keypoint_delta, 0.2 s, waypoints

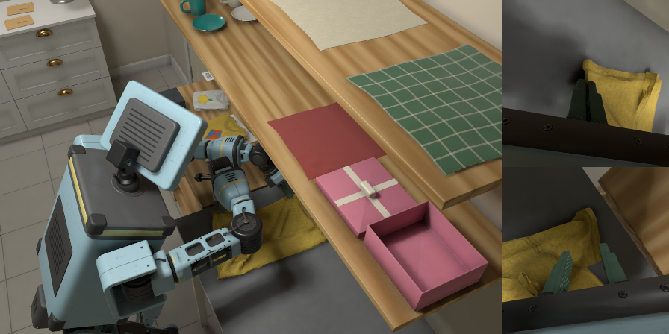R -136 1384 1183, -2 100 3, 5 -3 100, 40. L 117 1421 1265, 52 81 -26, 29 -46 -84, 2. Base. Camera 1449, -2 71 71, 100 2 0

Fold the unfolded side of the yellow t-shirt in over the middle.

R493517519507499495500501495 L497506514503487480507486471
